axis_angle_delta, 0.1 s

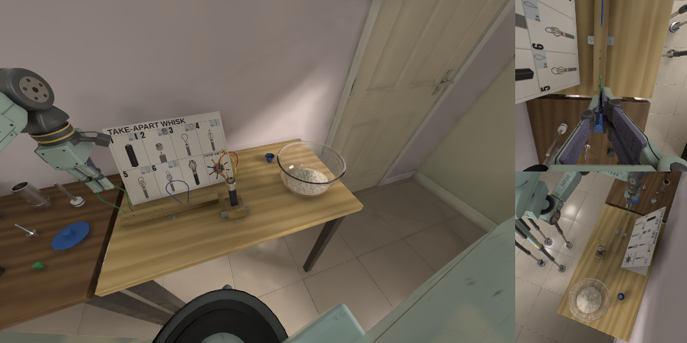R 707 201 195, 0 -1 -100, -99 10 0, 2. Base. Camera 230 -37 544, 65 -33 -69, -45 -89 0

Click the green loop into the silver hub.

position: -1.7 -3.5 3.3; rotation: -0.24 0.05 0.97 8.3; gripper: 0.0
base: 0.0 0.0 0.0
